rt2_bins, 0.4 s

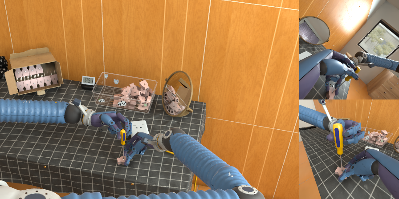R 676 -294 628, -31 56 -77, 88 47 -1, 15, tips 17 20 145, 15 61 142, 7 37 67, -9 32 59. L 674 -275 746, -72 -69 -1, -69 72 -4, 13, tips 16 -27 145, 24 -55 142, 7 -55 143, -9 -29 61. Camera -521 -616 1936, 76 15 -64, 22 -97 3

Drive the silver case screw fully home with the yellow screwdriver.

0 128 128 128 128 128 128 255 128 128 128 128 128 128 128 128 128 128 128 128 129 127 128 127 129 106 255 128 128 128 128 128 128 128 128 128 128 128 128
